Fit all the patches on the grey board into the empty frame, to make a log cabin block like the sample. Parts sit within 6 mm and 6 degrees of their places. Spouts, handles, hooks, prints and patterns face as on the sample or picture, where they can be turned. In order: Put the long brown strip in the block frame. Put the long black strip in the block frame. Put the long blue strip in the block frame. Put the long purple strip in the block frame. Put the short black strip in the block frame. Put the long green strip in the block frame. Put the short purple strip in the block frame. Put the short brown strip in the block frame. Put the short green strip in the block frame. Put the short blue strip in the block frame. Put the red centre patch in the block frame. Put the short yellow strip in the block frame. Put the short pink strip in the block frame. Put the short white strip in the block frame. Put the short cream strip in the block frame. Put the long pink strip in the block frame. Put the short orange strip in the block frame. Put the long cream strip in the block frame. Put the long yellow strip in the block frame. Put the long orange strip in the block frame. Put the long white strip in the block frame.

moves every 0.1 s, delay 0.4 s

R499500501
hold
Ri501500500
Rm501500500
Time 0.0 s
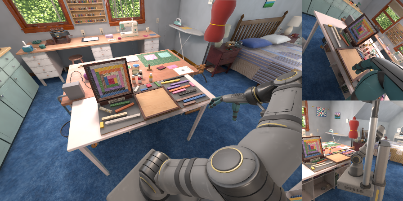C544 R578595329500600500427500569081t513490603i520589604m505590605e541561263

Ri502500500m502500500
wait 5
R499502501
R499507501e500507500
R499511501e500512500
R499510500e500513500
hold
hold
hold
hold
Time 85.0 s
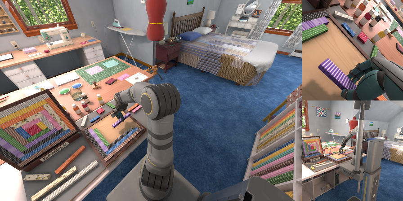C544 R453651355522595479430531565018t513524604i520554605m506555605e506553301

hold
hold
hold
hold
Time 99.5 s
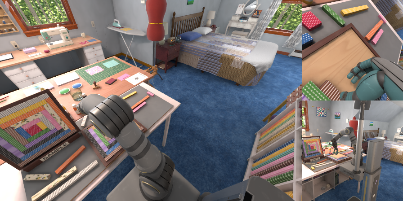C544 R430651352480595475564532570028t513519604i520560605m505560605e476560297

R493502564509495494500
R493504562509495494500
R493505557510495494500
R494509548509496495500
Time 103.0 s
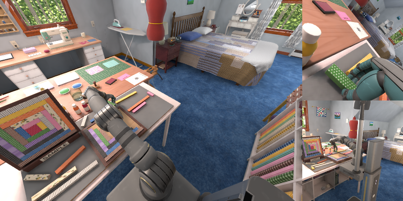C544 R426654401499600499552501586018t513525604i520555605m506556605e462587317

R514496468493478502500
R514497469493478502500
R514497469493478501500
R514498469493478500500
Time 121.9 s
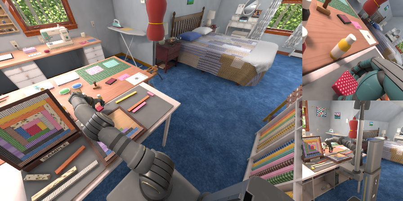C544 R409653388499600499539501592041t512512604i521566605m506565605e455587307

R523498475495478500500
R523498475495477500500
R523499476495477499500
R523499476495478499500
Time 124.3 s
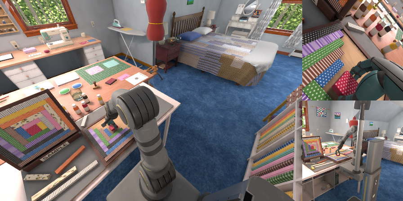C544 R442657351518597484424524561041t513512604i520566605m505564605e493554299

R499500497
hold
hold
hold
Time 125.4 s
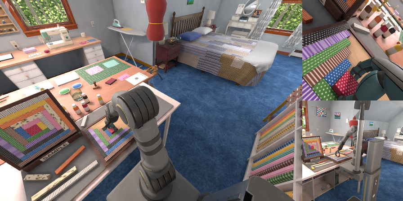C544 R442659348518597485423523560041t512512604i520566605m505565605e493554299

Rt500497500i500504500m500504500
Ri500503500
Rm500502500
hold
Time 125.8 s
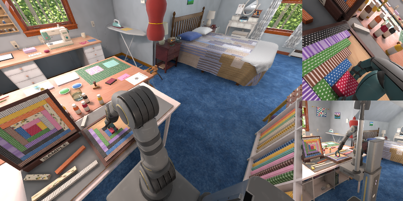C544 R441659348518597485423523560046t512509604i520568605m505567605e493554299

R500498500t501500500m500501500
R500489500
R500481500
R500482501
hold
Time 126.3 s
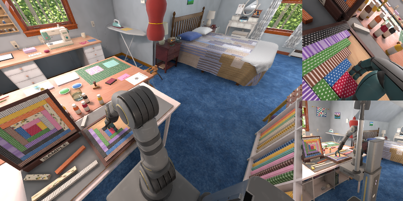C544 R441659348518597485423523560051t512507604i520571605m505571605e493554299

hold
hold
R496497493500496500500t500504500i500497500m500498500
R491495485501491501500t500509500i500492500m500492500
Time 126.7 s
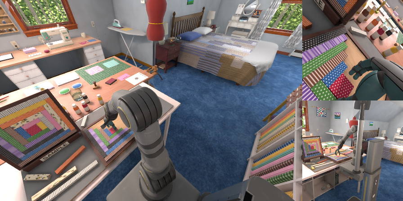C544 R441653348518597485423523560051t513507604i520571605m505571605e495552296

R483494473501485502500t500502500i500498500m500497500
R476495463502481503500t500506500i500498500m500498500
R470495454502479503500t500501500i500497500m500498500
R467496448501478503500t500504500i500495500m500495500
R465496446501478504500t500504500i500494500
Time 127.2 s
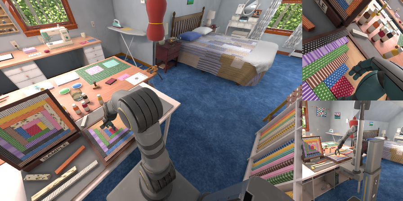C544 R439652344518597487419522554041t513512604i520566606m505567605e496552294

R465497446500478504500m500496500
R465497446500478504500t500502500m500499500
R465498446500478504500t500506499i499496499m500497499
R465499446500478504500t499500500i500499500m501500500
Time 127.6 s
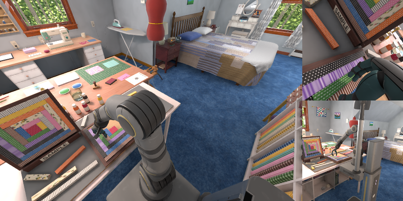C544 R429650328517598494407518532035t513515604i520563606m505563605e496551290

R465499446500479504500t500503500i500498500m500498500
R465500446499479504500t500499501i500502501m500500501
R465501446499478504500i500501500
R465501446499478504500
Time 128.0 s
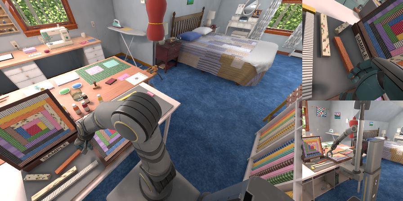C544 R416650308514599499401514505026t513520604i520558605m505560605e493551289

R465502446499478504500t500499500
R466503446498479504500
R466503447498478504500
R468503451498478504500
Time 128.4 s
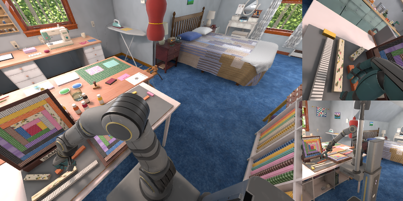C544 R403650288509600502403509478028t513519605i520559606m505560605e485554291

R471504456498479504500
R478509466498482503500
R485513476498486502500
R492511488499492502500
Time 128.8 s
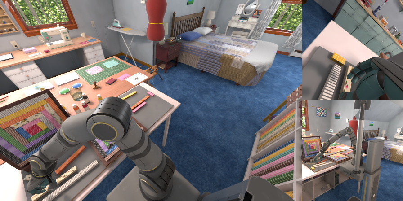C544 R390651268504600502413505452028t513519605i520559605m505560605e473561293

R497506495499496501500
R500501500
hold
hold
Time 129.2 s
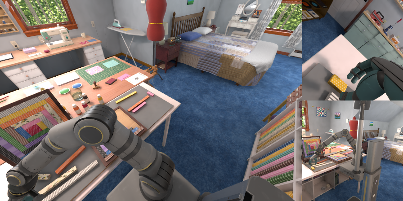C544 R382655256501600501425501434028t513519605i520559605m505560605e464568295

hold
hold
hold
R500498501
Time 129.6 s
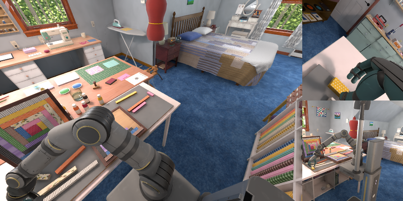C544 R382656255500600500426500432028t513519605i520559605m505560605e464569295

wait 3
R499504499500499500500
R497509498500498500500
R497513498
R499513500500498500500
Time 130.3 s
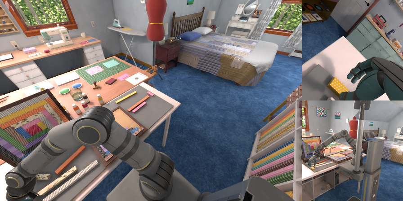C544 R382655255500600500426500432028t513519605i520559605m505560605e464569295

R500508500
R500504500
R497500498
R495499496
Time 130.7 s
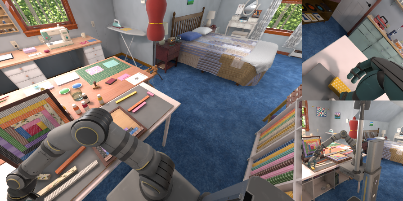C544 R381659254500600500428501431028t513519605i520559605m505560605e461571295

hold
R499500500
R502503502
R503505503
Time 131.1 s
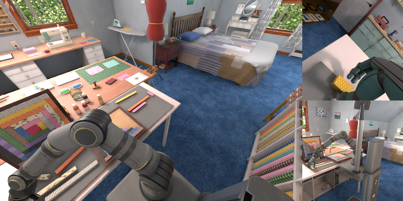C544 R380660254500600500428501430028t512519605i520559605m505560605e460572295

R502505502
hold
R501500501
hold
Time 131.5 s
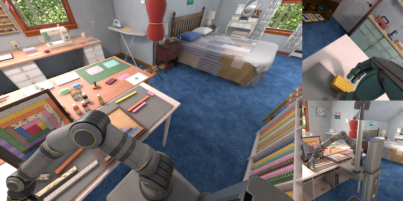C544 R380661254500600500428501430028t512519605i520559605m505560605e459573295

hold
R500500501t500506500i500495500m500495500
hold
Rt500506500i500495500m500494500
Rt500502499i500499499m500499499
R501500501t501506498i500498499m500497498
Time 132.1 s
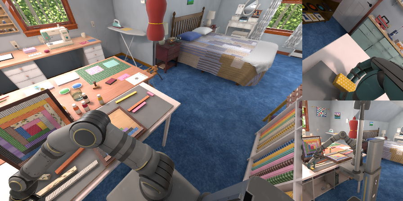C544 R380662254500600500428501430028t513519605i520559605m505560605e459573295

Rt501511497i499497499m500496498
Ri499496499m500495498
Ri499495499
hold
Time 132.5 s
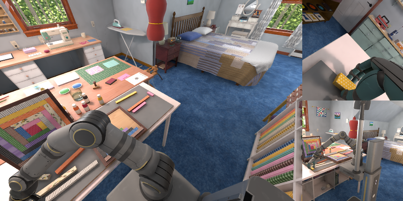C544 R380662254500600500428501430020t513523605i520555605m505556605e459573295

hold
hold
R500497501
R500488501
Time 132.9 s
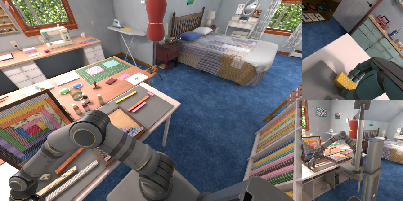C544 R380662254500600500428501430018t513524604i520555605m506556605e459573295

R501477501500501501500
R503472504500505500500
R506473508500510499500
R510482514501515498500
R513489519501520498500
R516495524502522498500
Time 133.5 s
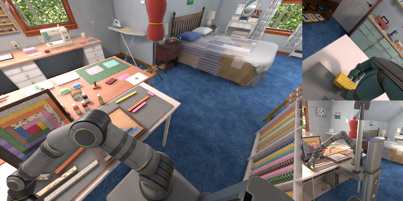C544 R380657254500600501428500431018t513524604i520554605m506556605e462570294

R517497527501523497500
R518498528501523497500
R519498529501523497500
R519497529501523497500
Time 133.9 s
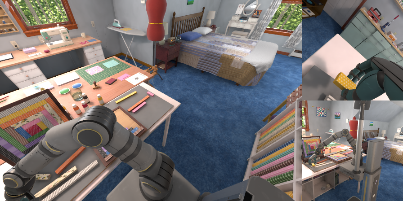C544 R384652259502600501415503447018t513524604i520554605m506556605e469562290

R519497529501523497500
R518497529501523497500t499510497
R519498528501523497500
R519498529500523497500
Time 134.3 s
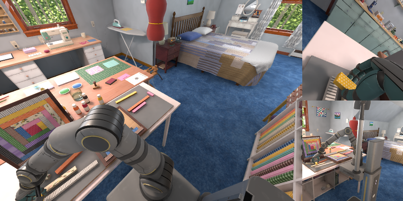C544 R390651269506600501404506473018t513524604i520554605m506556605e477557285

R519498529500523496500
R519498529500523496500
R518498529500523497500
R518499529499523497500
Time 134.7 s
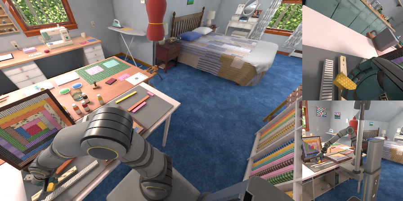C544 R397650279510600500401510502018t512525604i520554605m506556605e482554280

R519499530499523497500
R519499530499523497500
R519499529499523497500
R519499529498523497500
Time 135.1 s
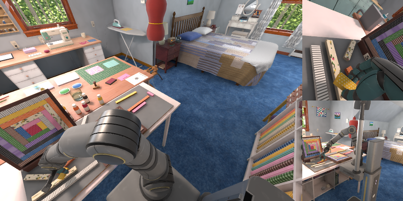C544 R404650289513599496406514531018t512525604i519554605m506556605e486553278

R519500529498523497500
R519500530498523498500
R519500529498523498500t501509498
R519500529498523498500
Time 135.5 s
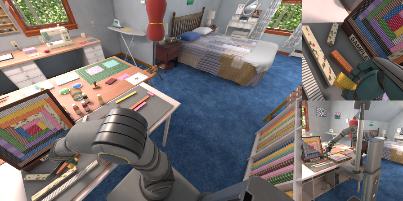C544 R411649299515598490419518556018t512525604i519554605m506556605e489552279

R519500529498523498500
R519500529498523498500
R519501529497523498500
R519501529497523499500
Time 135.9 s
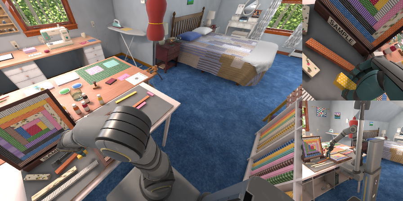C544 R418649310513598483439522576018t512524604i519554605m506556605e490551280

R519501529497522499500
R520501529497522499500
R520501529497523499500
R520501529497523499500
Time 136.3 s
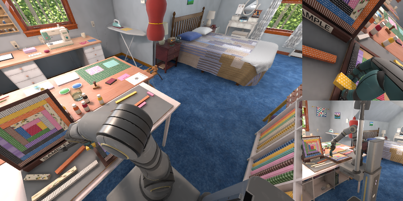C544 R424650320509597476465526590018t512524604i519554605m506556605e489552281

R520501529498523500500
R520502529498523500500
R520502529497523500500
R520502529497523500500
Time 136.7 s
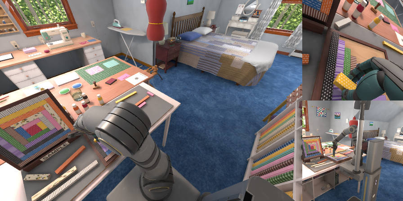C544 R431650330502595470492530595018t512524604i519554605m506556605e488552283

R520502528497522501500
R520502528498523501500
R520502528498523501500
R518502526498523501500
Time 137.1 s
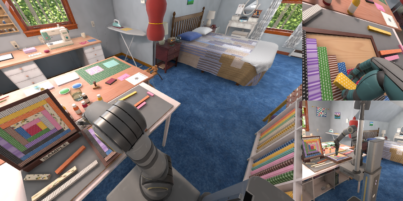C544 R438651340493594468520533592018t512524604i519554605m506556605e484554285

R517502523497522502500t502510497i500496499m499495499
R513504518498519502500
R510505513499515501500
R505505507499509501500
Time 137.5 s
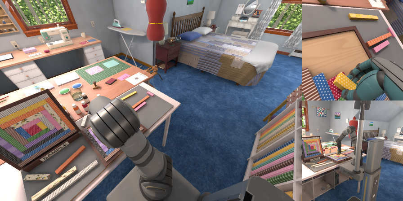C544 R445651350483593468545536582018t512524604i519554605m506556605e481555289

hold
hold
hold
hold
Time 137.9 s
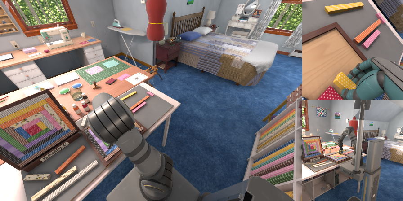C544 R450653356474592471561539569018t513525604i520555605m505556605e478557292

hold
hold
Rt500509498
R500500500
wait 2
R500508500499501499500
R499516499499502499500
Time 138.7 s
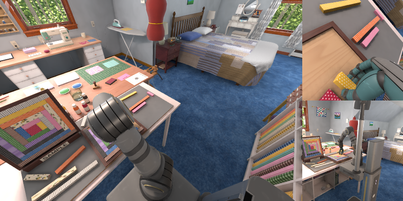C544 R450653357473592471562540567018t513524604i520555605m505556605e478557292

R498517497499502499500
R498511494
R500505492
R503502492
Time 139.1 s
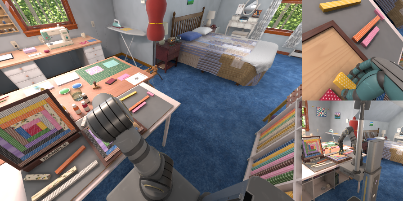C544 R449656356473592470563540566018t513524604i520555605m505556605e476558293

R503501494
hold
Rt499509497
hold
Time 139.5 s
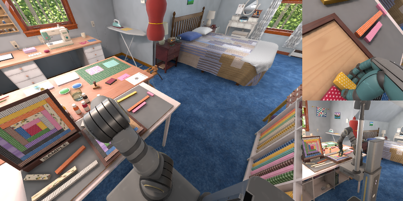C544 R449659354473592470564540566018t513524604i520555605m505556605e476559292

hold
Rt499505499i500498499m500498499
Rt500500501i500499500m500499500
Rt500499500i500501500m500501500
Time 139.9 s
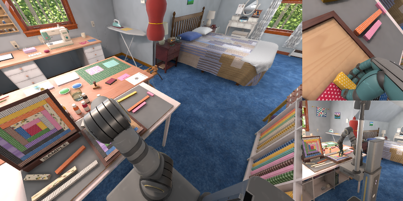C544 R450659353473592470564540566018t513524604i520555605m505556605e476558292

Rt500499500i500502500m500502500
Rt500498500i500503500m500503500
Rt500497500i500503500m500503500
Ri500503500
